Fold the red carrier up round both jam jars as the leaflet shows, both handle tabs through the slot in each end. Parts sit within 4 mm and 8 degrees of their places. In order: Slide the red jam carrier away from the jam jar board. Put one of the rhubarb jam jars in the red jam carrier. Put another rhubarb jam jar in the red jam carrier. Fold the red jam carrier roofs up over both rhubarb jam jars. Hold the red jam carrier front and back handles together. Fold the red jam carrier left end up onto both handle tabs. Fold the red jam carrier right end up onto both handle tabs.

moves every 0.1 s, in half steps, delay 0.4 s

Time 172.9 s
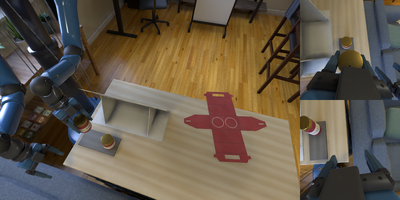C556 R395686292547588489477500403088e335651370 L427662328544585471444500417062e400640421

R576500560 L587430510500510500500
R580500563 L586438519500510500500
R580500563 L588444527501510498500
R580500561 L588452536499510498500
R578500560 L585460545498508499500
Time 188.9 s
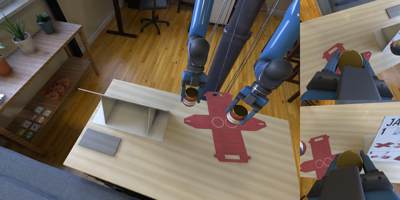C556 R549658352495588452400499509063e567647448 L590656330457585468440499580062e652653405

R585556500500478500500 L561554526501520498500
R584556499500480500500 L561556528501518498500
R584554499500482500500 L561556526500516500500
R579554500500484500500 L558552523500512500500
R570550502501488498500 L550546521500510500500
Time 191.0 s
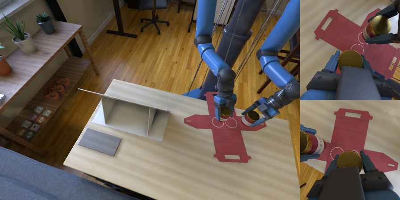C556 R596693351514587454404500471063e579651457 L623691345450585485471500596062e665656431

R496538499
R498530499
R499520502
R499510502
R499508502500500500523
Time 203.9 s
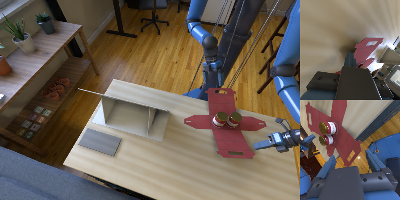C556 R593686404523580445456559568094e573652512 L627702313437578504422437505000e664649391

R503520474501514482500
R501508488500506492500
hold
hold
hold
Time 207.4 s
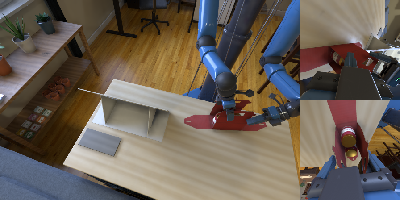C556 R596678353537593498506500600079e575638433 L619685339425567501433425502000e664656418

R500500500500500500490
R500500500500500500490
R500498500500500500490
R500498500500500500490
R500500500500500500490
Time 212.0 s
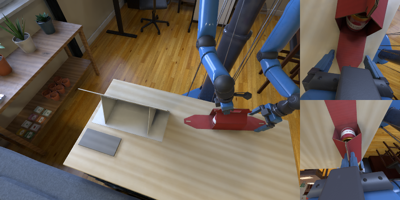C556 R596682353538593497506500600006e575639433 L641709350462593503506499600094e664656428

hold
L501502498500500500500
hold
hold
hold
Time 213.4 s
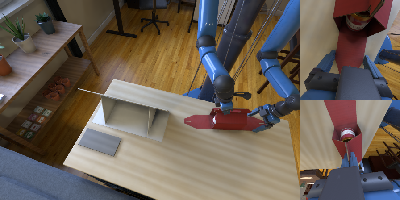C556 R596683353538593497506500600006e575639434 L641710350462593502506500600089e664656428

L471450500
L462454502
L456460502
L456468502
L458478502
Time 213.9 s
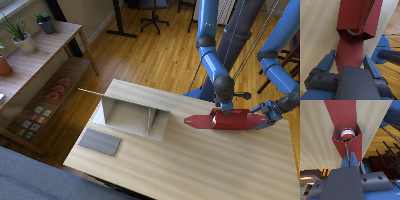C556 R596683353538593497506500600006e575639434 L637699350463593502506500600089e664656427

L464482502
L471486500
L477490500
L483494501
L489494501
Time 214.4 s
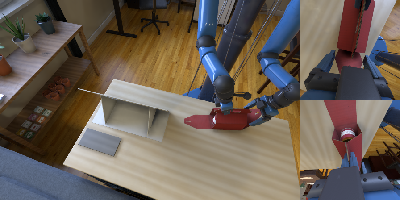C556 R596683353538593498506500600006e575639434 L626691351463593502506500600089e664656425

L492498500499500502510
L494498500
hold
hold
hold
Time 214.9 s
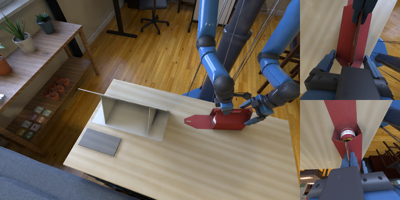C556 R596683353538592497506500600006e575639434 L620690351463593503506500600089e664656424

R501504502
hold
hold
hold
R501500502500500500533 L511496499
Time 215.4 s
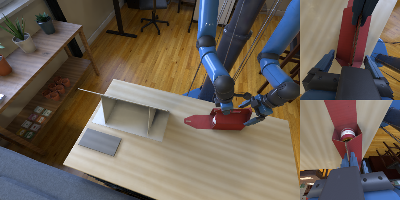C556 R596683353537593497506500600006e575639433 L619690351462592502506500600094e664656424

R502496501 L523490498
L538486498
R500492500500500500540 L546484499
R491474502500500500540 L548484499
R478462504500500500540 L546488499
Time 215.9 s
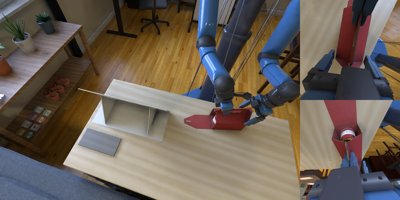C556 R596683353537593497506500600006e575639434 L621689351462592502506500600094e664656424

R457478504500500500540 L540496497501500498500
R437506503500500500540 L530504496
R430536505500500500530 L515504498
R430554505
R432562505 L502500501
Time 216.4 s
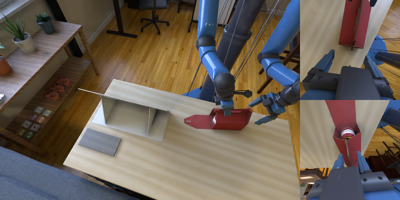C556 R593677353537593497506501600056e573639433 L634686350461592502506500600094e664656425

R432560503
R436558504
R444552505
R466546503
R485538502
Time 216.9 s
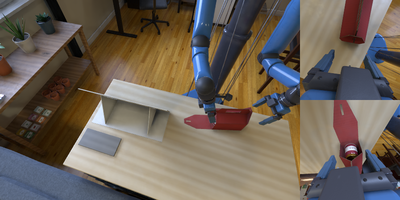C556 R574690354538593498506500600094e565639434 L637686350462593503506500600094e664656425

R496522501
hold
hold
hold
hold
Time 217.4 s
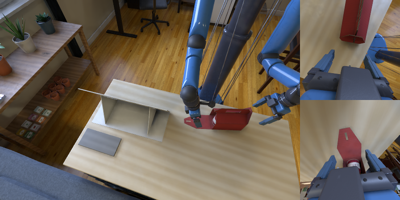C556 R564702355538593498506500600094e562638433 L637686350462593503506500600094e664656425

R500502500
R500504500
hold
hold
R504516499
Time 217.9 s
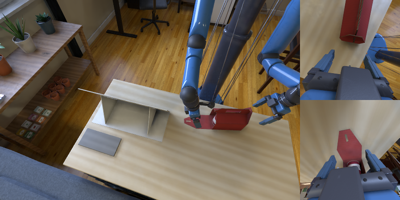C556 R564703355537593497506500600094e562638433 L637686350462593503506500600094e664656425

R509530498
R511532499
R509524498
R506516500
R504508501
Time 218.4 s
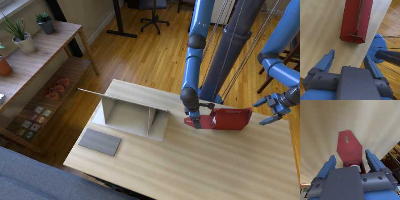C556 R565706355537593497506500600094e562637433 L637686350462593503506500600094e664656425

R502504501
hold
hold
R502504501500500500491
hold
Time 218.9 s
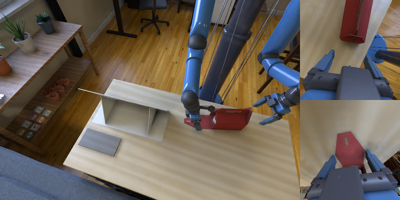C556 R566710354537593498506500600094e562636431 L637686350462593503506500600094e664656425

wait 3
R502504501501500498495
hold
hold
R502492501
R502478501
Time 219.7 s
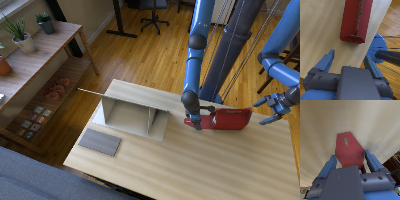C556 R566710354537593498506500600089e562636431 L637686350462593503506500600094e664656425

R506464500500500500500
R511456499
R521450498
R530448498
R538454497
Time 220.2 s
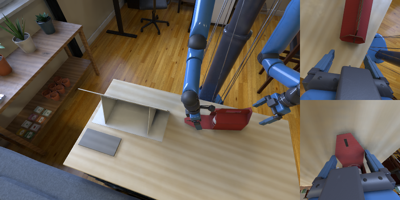C556 R567707354538593498506500600089e563637432 L637686350462593503506500600094e664656424

R545462496
R547470497
R545480496
R538488497
R530492498
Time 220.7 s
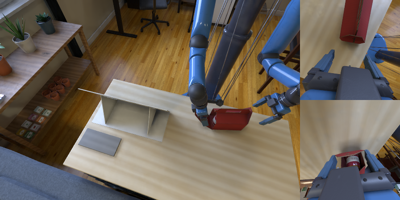C556 R574694354537593498506500600089e567639434 L637686350462593503506500600094e664656424

R521496498
R519498499
R515498498
R511500499500500500510
hold
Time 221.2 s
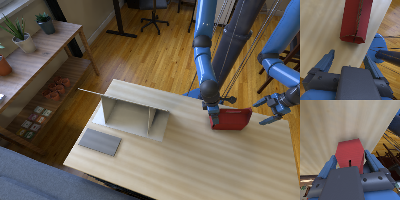C556 R584690353537593498506500600089e570639434 L637686350462593503506500600094e664656425

hold
hold
R500498500
hold
hold
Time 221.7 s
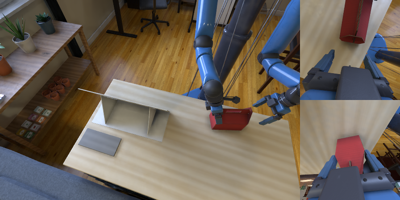C556 R587690353537593498506500600089e571639434 L637686350462593503506500600094e664656425

hold
R489496501
R477492502
R464486502
R451482503
R441482504
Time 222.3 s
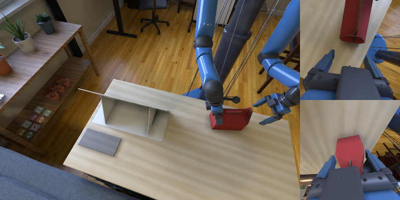C556 R587690353537593498506500600094e571639434 L637686350462593503506500600094e664656425

R434482506
R434484506
R438488505
R449492504
R462492503
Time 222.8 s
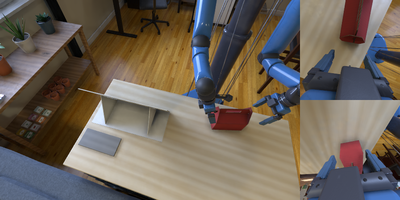C556 R574685354537593498506500600094e565638433 L637686350462593503506500600094e664656425

R479494502
hold
hold
hold
hold
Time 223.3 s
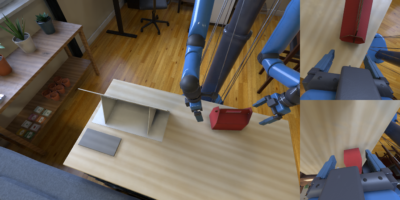C556 R561683354538593498506500600094e560637432 L637686350462593503506500600094e664656425

hold
R500500500
hold
hold
hold
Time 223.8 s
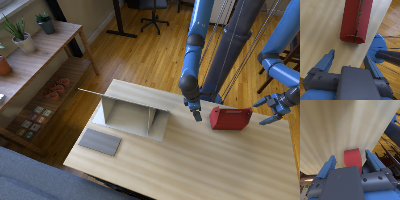C556 R560683355537593498506500600094e560637432 L637686350462593503506500600094e664656425

hold
hold
hold
hold
hold
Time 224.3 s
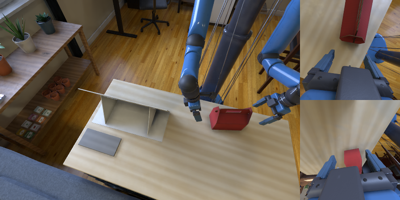C556 R560683354537593498506500600094e560637432 L637686350462593503506500600094e664656425

done
